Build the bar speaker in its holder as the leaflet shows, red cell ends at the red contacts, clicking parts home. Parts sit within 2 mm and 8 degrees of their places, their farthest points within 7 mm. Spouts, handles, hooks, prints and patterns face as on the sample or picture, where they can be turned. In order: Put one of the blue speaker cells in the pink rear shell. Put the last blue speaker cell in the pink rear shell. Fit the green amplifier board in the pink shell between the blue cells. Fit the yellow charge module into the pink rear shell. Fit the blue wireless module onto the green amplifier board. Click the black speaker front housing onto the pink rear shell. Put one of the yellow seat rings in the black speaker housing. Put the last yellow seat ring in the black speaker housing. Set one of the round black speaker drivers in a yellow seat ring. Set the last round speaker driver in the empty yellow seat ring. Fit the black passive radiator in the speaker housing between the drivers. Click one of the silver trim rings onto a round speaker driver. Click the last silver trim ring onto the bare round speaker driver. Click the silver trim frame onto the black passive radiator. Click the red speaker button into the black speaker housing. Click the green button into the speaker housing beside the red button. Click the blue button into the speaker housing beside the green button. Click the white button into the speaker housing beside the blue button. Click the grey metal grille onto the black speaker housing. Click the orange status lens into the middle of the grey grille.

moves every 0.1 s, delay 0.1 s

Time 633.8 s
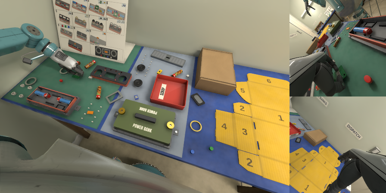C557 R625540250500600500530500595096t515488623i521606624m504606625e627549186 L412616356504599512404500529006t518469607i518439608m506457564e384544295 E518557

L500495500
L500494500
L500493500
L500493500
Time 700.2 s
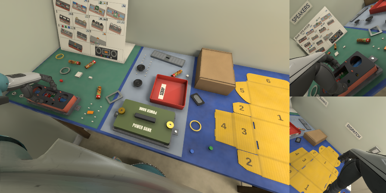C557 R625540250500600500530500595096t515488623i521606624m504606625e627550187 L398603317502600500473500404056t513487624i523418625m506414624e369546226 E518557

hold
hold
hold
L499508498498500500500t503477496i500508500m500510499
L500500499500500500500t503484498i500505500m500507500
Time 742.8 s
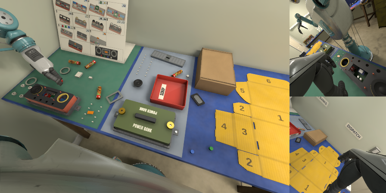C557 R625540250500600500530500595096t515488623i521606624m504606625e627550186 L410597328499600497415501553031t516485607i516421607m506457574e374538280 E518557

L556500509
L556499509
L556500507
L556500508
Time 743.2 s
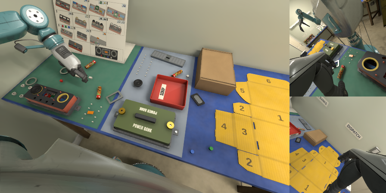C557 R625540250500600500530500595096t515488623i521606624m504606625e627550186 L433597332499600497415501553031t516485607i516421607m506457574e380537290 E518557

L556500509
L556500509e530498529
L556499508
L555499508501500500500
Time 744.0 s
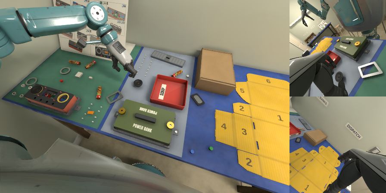C557 R625540250500600500530500595096t515488623i521606624m504606625e627550186 L480597340499600496415501553031t516485607i516421607m506457574e407538314 E518557

L523517503
L512518502
L504516501
L501511501
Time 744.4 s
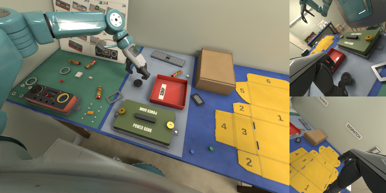C557 R625540250500600500530500595096t515488623i521606624m504606625e627550186 L491604341499600496415501553031t516485607i516421607m506457574e417541318 E518557

L500505500
hold
hold
hold
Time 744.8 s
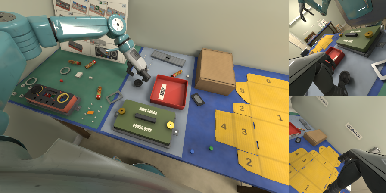C557 R625540250500600500530500595096t515488623i521606624m504606625e627550186 L491606341499600497415501553031t516485607i516421607m506457574e417543318 E518557

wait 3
L500506500
L500512500
L500515500
L500515500
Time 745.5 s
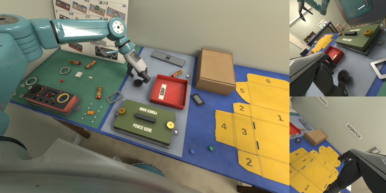C557 R625540250500600500530500595096t515488623i521606624m504606625e627550186 L491610341499600497415501553031t516485607i516421607m506457574e418544318 E518557

L500514500e503503501
L500511500
hold
L500502500
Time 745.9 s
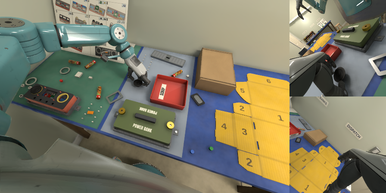C557 R625540250500600500530500595096t515488623i521606624m504606625e627550186 L491614341499600497415501553031t516485607i516421607m506457574e419546318 E518557

hold
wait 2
Lt501496499i501505500
hold
hold
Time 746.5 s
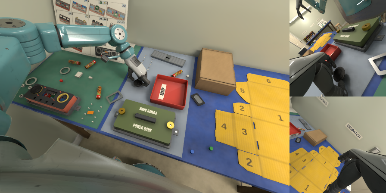C557 R625540250500600500530500595096t515488623i521606624m504606625e627550186 L491615341499600497415501553028t516483607i516424607m506457574e419546318 E518557

Lt500495499i500505500
Lt500496500i500505500
Lt500498500i499500500
Lt500498499i500503499m500500499
Lm500500498
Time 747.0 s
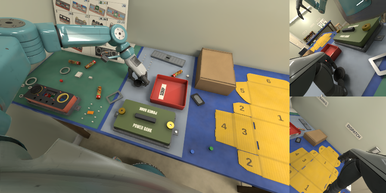C557 R625540250500600500530500595096t515488623i521606624m504606625e627550186 L491615341499600497415501553023t516480607i516427608m506457574e419546318 E518557

Lt500498499i501504499m500500497
Lt501496499i501505499m500500497
Lt500496499i501506499m500500497
Lt500495499
Li501507498m500500498
L500500500t500494498m500500498
L500499500
L500497500t500492498i501509497m500500498
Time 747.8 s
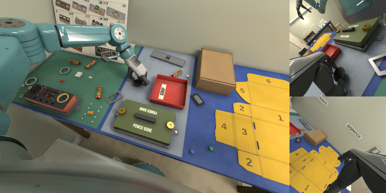C557 R625540250500600500530500595096t515488623i521606624m504606625e627550186 L491614341499600497415501553023t516480607i517427608m506456568e419546318 E518557

L500495500
L500494500t501491498i502510497m500499498
L500493500
L500492501t501490497i502511496m500499498
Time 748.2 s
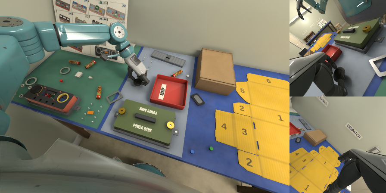C557 R625540250500600500530500595096t515488623i521606624m504606625e627550186 L491613341499600497415501553023t516480607i517427608m506456566e418545318 E518557

hold
L500498500t501488496i501512495m500500498
hold
hold
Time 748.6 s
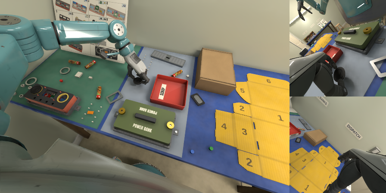C557 R625540250500600500530500595096t515488623i521606624m504606625e627550186 L491611341499600497415501553024t516480607i516427608m506455564e418544318 E518557

L499488500
L497476499
L488466495
L476465491e473481490
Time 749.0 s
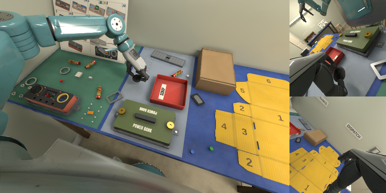C557 R625540250500600500530500595096t515488623i521606624m504606625e627550186 L490604341499600497415501553024t516480607i516427608m506455564e417542318 E518557

L462474487e462485483
L452487484e457492477
L447496482e455498472
L446499481e456500468
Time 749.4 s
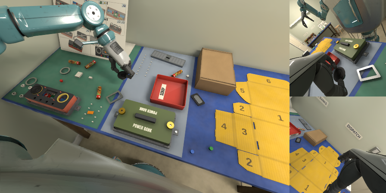C557 R625540250500600500530500595096t515488623i521606624m504606625e627550186 L473595335499600497415501553023t516480607i516427608m506455564e402537311 E518557

L445501481e460501466
L446500482e463500463
L446500481500500500500
L446501481
